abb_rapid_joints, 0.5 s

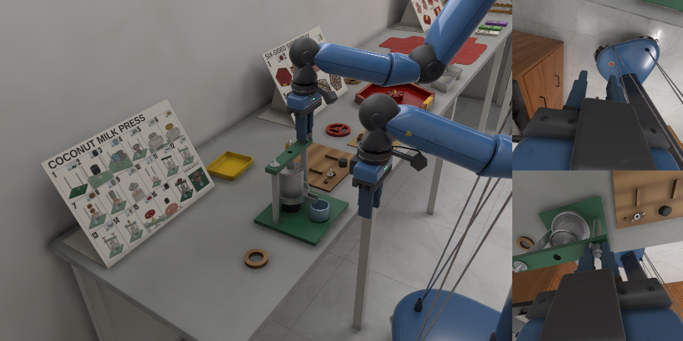R joints -18 24 84 0 -107 44, 549 -63 212, 0 0 -100, -45 -90 0, 16. L joints -3 -8 118 0 -110 -20, 380 200 182, 0 0 -100, -40 -92 0, 34. Torso joints 831. Base. Camera 436 1015 788, 19 -82 -54, -98 -19 -6
T_ROB_R: MoveAbsJ [-17.9,23.5,83.6,0.1,-107.1,44.4], vmax, fine, tool0;
T_ROB_R: g_MoveTo 15.8;
T_ROB_L: MoveAbsJ [-3.1,-7.6,117.8,-0.2,-110.0,-20.3], vmax, fine, tool0;
T_ROB_L: g_MoveTo 34.2;
Set_torso [831.3];
Set_base [0.0,0.0,0.0];

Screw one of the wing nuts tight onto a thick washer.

T_ROB_R: MoveAbsJ [-17.8,23.4,83.7,0.1,-107.1,111.9], vmax, fine, tool0;
T_ROB_R: g_MoveTo 7.6;
T_ROB_L: MoveAbsJ [-3.2,-7.6,117.7,-0.2,-110.0,-20.2], vmax, fine, tool0;
Set_base [0.1,-0.1,0.0];
